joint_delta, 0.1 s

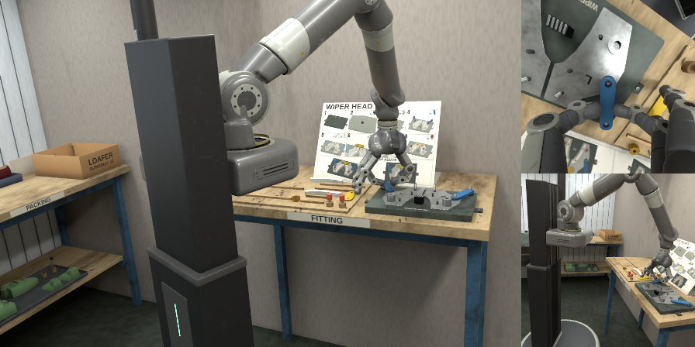R joints 19 50 27 100 -44 44 -124, 610 19 49, -2 2 -100, -75 67 2, 16, tips 0 -22 159, 30 95 176, 0 17 161, -30 94 176. Torso joints 852. Base. Camera -561 -864 523, 59 76 -27, 77 -63 -9

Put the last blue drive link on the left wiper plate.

R498504497500499494504485t500513492i500501500m500480488r500500500 B500500500
